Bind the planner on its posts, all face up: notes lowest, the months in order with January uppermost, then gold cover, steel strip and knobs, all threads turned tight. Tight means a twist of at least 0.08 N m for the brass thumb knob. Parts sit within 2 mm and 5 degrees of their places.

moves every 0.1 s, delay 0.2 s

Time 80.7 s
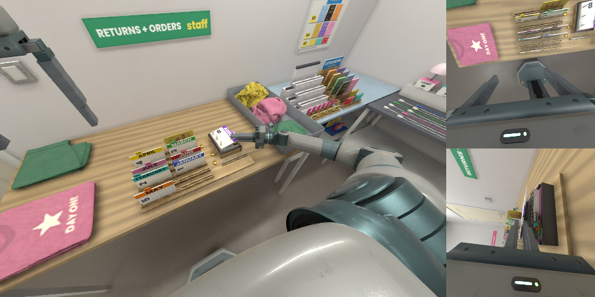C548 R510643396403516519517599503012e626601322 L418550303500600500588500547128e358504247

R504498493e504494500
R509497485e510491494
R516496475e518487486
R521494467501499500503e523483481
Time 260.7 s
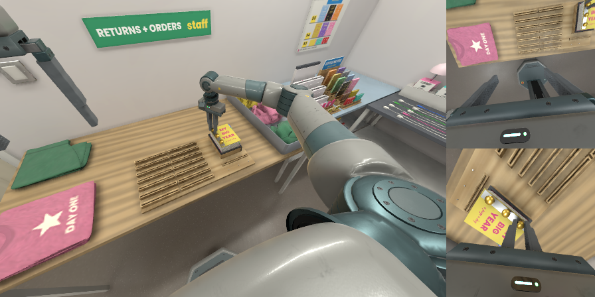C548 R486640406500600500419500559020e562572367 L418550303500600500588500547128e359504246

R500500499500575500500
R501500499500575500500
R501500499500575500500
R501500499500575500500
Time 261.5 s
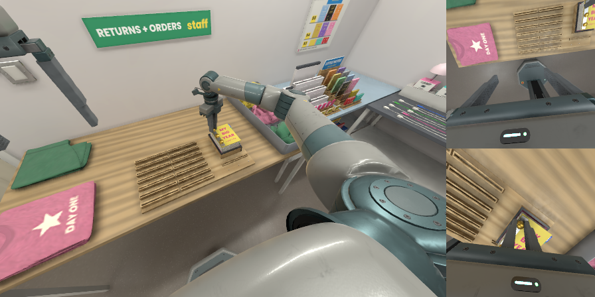C548 R486640407500600500565500576020e561576367 L418550302500600500588500547128e359504246

R501500498499575500500
R501500497500575500500
R501500497500575500500
R501500497500575500500
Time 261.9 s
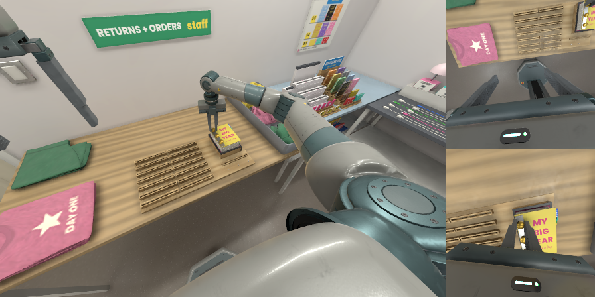C548 R486640407500600500600500503020e560578366 L418550302500600500588500547128e359504246

R501500497499575500500
R500500497499575500500
R500500497499575500500
R500500497499571500500
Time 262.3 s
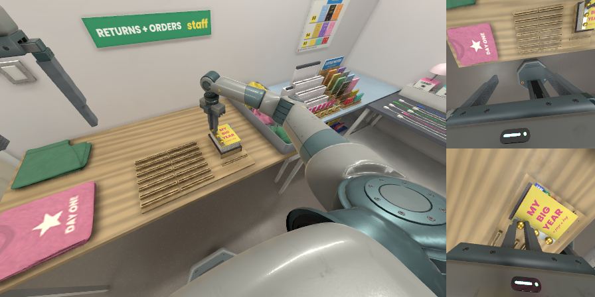C548 R486640407500600500570500428020e560581365 L418550302500600500588500547128e359504246

R500500497500552500500
hold
hold
R500500498499503500500
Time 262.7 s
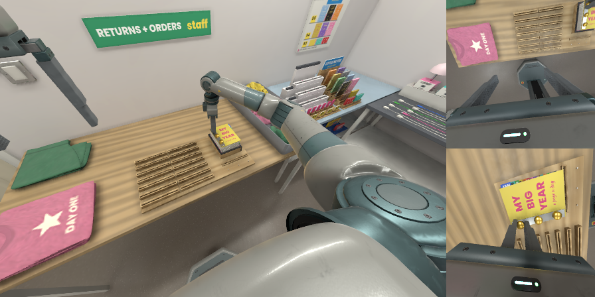C548 R486640407500600500500500400020e559585364 L418550303500600500588500547128e358504246

hold
hold
hold
R500500498500477500510
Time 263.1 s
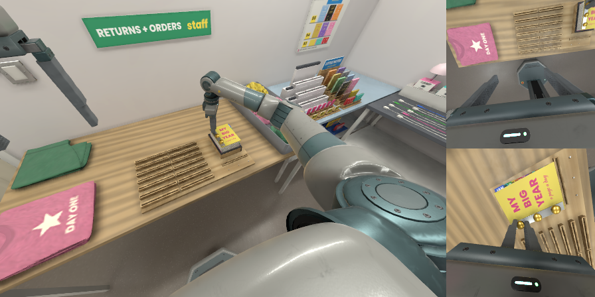C548 R486640407500600500489500401020e559585364 L418550303500600500588500547128e359504246

R500500498500454500500
R500500499500435500500
R500498500500429500500
R500498500500427500500
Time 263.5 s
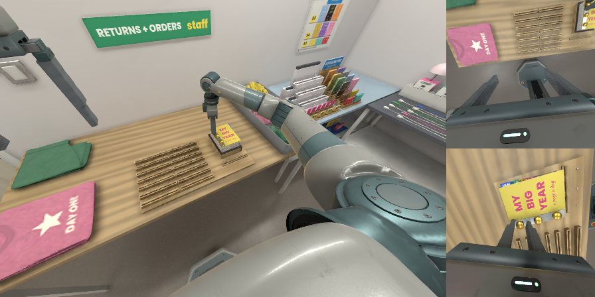C548 R486640406500600500517500401030e559585364 L418550303500600500588500547128e359504246

R500499499500427500500
R500499499500426501500
R499499499500427501500
R499499499500426501500
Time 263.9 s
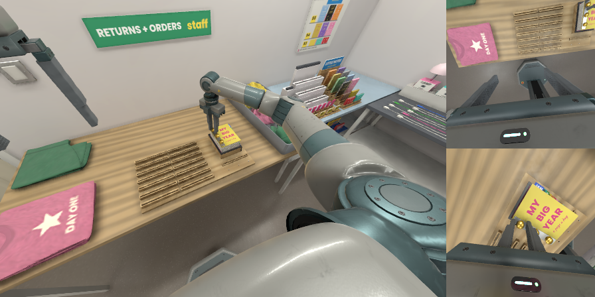C548 R486640407500600500583500444030e560581365 L418550303500600500588500547128e359504246

R500498499500427500500
R500498499500427500500
R500499499500427500500
R500499499500426500500
